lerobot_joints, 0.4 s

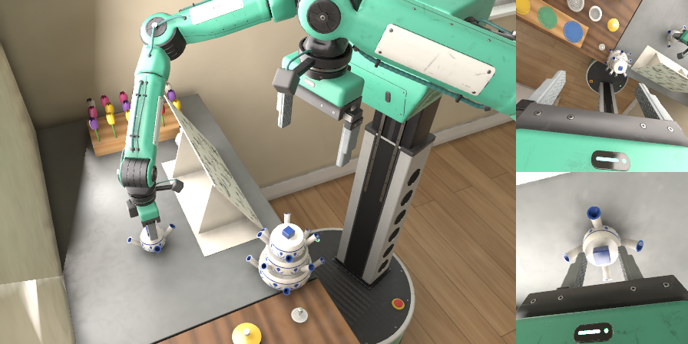R joints 71 37 -107 75 81 -58 -119, 626 -271 869, 0 1 -100, 31 95 1, 50. L joints 116 40 -89 100 -67 103 -117, 541 179 1419, 1 -1 -100, 0 -100 1, 110. Torso joints 833. Base. Camera 980 517 1862, -50 -52 -69, -73 68 2
{"right_j1.pos": 70.6, "right_j2.pos": 36.7, "right_j3.pos": -107.4, "right_j4.pos": 75.2, "right_j5.pos": 81.0, "right_j6.pos": -58.0, "right_j7.pos": -118.6, "right_grip.pos": 45, "left_j1.pos": 116.4, "left_j2.pos": 40.0, "left_j3.pos": -89.1, "left_j4.pos": 100.2, "left_j5.pos": -66.8, "left_j6.pos": 103.0, "left_j7.pos": -116.9, "left_grip.pos": 100, "t1.pos": 832.6, "forward.pos": 0.0, "left.pos": 0.0, "turn_left.pos": 0.0}

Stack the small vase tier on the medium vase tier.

{"right_j1.pos": 69.7, "right_j2.pos": 36.2, "right_j3.pos": -107.3, "right_j4.pos": 74.0, "right_j5.pos": 80.9, "right_j6.pos": -57.4, "right_j7.pos": -119.0, "right_grip.pos": 45, "left_j1.pos": 116.4, "left_j2.pos": 39.9, "left_j3.pos": -89.1, "left_j4.pos": 100.1, "left_j5.pos": -66.8, "left_j6.pos": 103.0, "left_j7.pos": -116.9, "left_grip.pos": 100, "t1.pos": 832.6, "forward.pos": 0.0, "left.pos": 0.0, "turn_left.pos": 0.0}
